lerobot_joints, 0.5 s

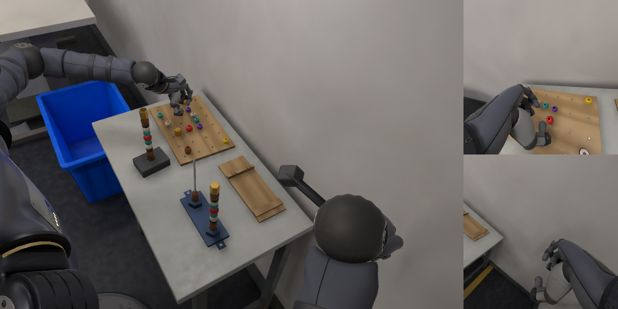R joints 132 82 -106 113 -94 79 -148, 478 -391 385, 0 0 -100, 100 0 0, 21, tips 16 22 106, 17 73 107, 6 44 74, -10 40 66, -22 39 59. L joints 62 58 -73 98 42 -60 84, 617 307 124, 13 -25 -96, -87 -49 1, 18, tips 16 -23 106, 17 -68 107, 6 -44 73, -10 -40 65, -21 -39 59. Torso joints 726. Base. Camera 143 -465 895, 45 50 -74, 78 -62 6
{"right_j1.pos": 131.6, "right_j2.pos": 82.0, "right_j3.pos": -106.1, "right_j4.pos": 113.4, "right_j5.pos": -93.9, "right_j6.pos": 79.1, "right_j7.pos": -148.3, "right_grip.pos": 22, "right_thumb_x.pos": 16.3, "right_thumb_y.pos": 21.9, "right_thumb_z.pos": 106.3, "right_index_x.pos": 16.6, "right_index_y.pos": 72.6, "right_index_z.pos": 107.5, "right_middle_x.pos": 6.4, "right_middle_y.pos": 43.7, "right_middle_z.pos": 73.8, "right_ring_x.pos": -10.0, "right_ring_y.pos": 40.2, "right_ring_z.pos": 65.9, "right_little_x.pos": -21.5, "right_little_y.pos": 39.2, "right_little_z.pos": 59.3, "left_j1.pos": 62.0, "left_j2.pos": 57.9, "left_j3.pos": -73.3, "left_j4.pos": 98.1, "left_j5.pos": 42.0, "left_j6.pos": -60.2, "left_j7.pos": 83.6, "left_grip.pos": 18, "left_thumb_x.pos": 16.3, "left_thumb_y.pos": -23.3, "left_thumb_z.pos": 105.7, "left_index_x.pos": 17.2, "left_index_y.pos": -68.4, "left_index_z.pos": 106.8, "left_middle_x.pos": 6.3, "left_middle_y.pos": -43.8, "left_middle_z.pos": 72.8, "left_ring_x.pos": -9.9, "left_ring_y.pos": -40.1, "left_ring_z.pos": 64.6, "left_little_x.pos": -21.2, "left_little_y.pos": -39.2, "left_little_z.pos": 58.8, "t1.pos": 726.2, "forward.pos": 0.0, "left.pos": 0.0, "turn_left.pos": 0.0}

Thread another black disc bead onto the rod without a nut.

{"right_j1.pos": 131.6, "right_j2.pos": 82.0, "right_j3.pos": -106.1, "right_j4.pos": 113.4, "right_j5.pos": -93.9, "right_j6.pos": 79.1, "right_j7.pos": -148.3, "right_grip.pos": 22, "right_thumb_x.pos": 16.5, "right_thumb_y.pos": 22.5, "right_thumb_z.pos": 106.0, "right_index_x.pos": 17.2, "right_index_y.pos": 72.7, "right_index_z.pos": 107.4, "right_middle_x.pos": 6.5, "right_middle_y.pos": 43.6, "right_middle_z.pos": 73.3, "right_ring_x.pos": -10.1, "right_ring_y.pos": 40.3, "right_ring_z.pos": 65.4, "right_little_x.pos": -20.8, "right_little_y.pos": 38.6, "right_little_z.pos": 59.5, "left_j1.pos": 59.3, "left_j2.pos": 55.8, "left_j3.pos": -74.8, "left_j4.pos": 79.1, "left_j5.pos": 42.8, "left_j6.pos": -49.0, "left_j7.pos": 78.9, "left_grip.pos": 20, "left_thumb_x.pos": 17.2, "left_thumb_y.pos": -23.0, "left_thumb_z.pos": 106.3, "left_index_x.pos": 17.0, "left_index_y.pos": -70.7, "left_index_z.pos": 107.3, "left_middle_x.pos": 6.5, "left_middle_y.pos": -43.7, "left_middle_z.pos": 74.6, "left_ring_x.pos": -9.9, "left_ring_y.pos": -40.2, "left_ring_z.pos": 66.4, "left_little_x.pos": -21.3, "left_little_y.pos": -39.0, "left_little_z.pos": 59.7, "t1.pos": 726.4, "forward.pos": 0.0, "left.pos": 0.0, "turn_left.pos": 0.0}
